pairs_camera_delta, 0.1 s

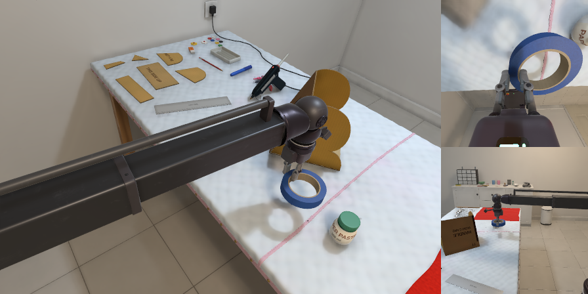R 184 69 757, -5 73 68, 60 57 -57, 15. Camera 671, 6 -73 -68

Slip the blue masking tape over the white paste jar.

position x=+45 y=+23 z=-21 rotation rx=-0.2 ry=+0.1 rz=-0.2 grip=-14
